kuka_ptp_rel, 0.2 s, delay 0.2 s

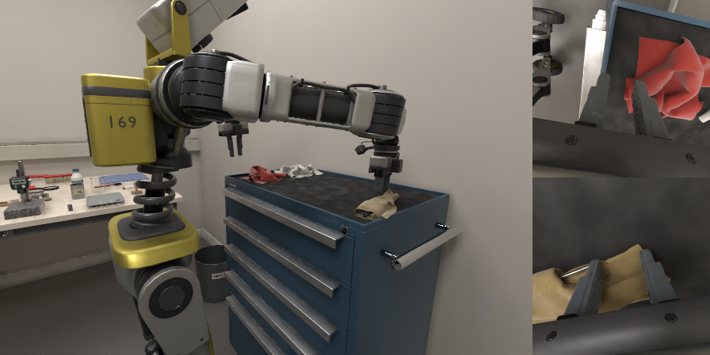R joints 82 28 -84 58 -96 89 -73, 573 -217 411, -3 0 -100, 97 23 -3, 40. L joints 97 74 -89 128 -88 92 -36, 352 283 506, 9 1 -100, 100 0 9, 25. Torso joints 485. Base. Camera -117 -626 614, 55 81 -20, 83 -56 0

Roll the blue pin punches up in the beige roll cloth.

R: PTP_REL {A1 -0.14, A2 0.96, A3 0.02, A4 1.65, A5 -0.01, A6 0.02, A7 0.69}
R: GRIP(40.6)
